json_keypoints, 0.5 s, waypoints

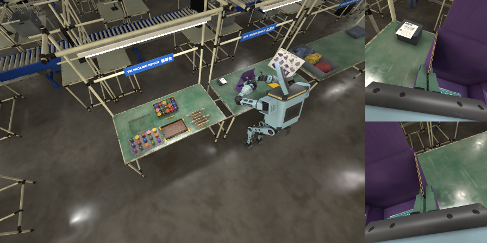R 613 -112 968, 79 -8 -60, -11 -99 -1, 2. L 608 111 970, 80 9 -59, 12 -99 1, 2. Base. Camera -491 1517 2548, 48 -19 -85, -43 -90 -4
{"right": {"points": [518.2, -102.3, 1040.2, 614.6, -100.9, 967.8, 612.2, -122.8, 967.6]}, "left": {"points": [512.3, 100.6, 1041.6, 609.7, 100.2, 970.7, 607.1, 122.0, 970.3]}, "base": [0.0, 0.0, 0.000]}

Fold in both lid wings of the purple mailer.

{"right": {"points": [475.2, -104.6, 978.9, 590.3, -103.5, 943.3, 588.4, -123.6, 942.4]}, "left": {"points": [471.8, 102.8, 977.4, 587.1, 104.2, 942.6, 584.8, 124.0, 941.5]}, "base": [0.0, 0.1, 0.000]}
